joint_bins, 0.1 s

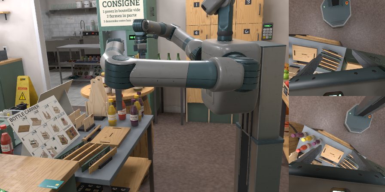R joints 148 76 -124 131 -66 99 -127, 380 -406 404, 0 0 -100, 0 100 0, 128. L joints 95 8 -82 100 -84 98 -87, 517 -65 334, 0 0 -100, 0 100 0, 128. Torso joints 748. Base. Camera 491 1198 724, -7 -96 -28, -100 8 -5

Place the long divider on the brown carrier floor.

127 128 127 126 127 128 126 255 128 127 128 126 128 128 126 255 128 136 122 128
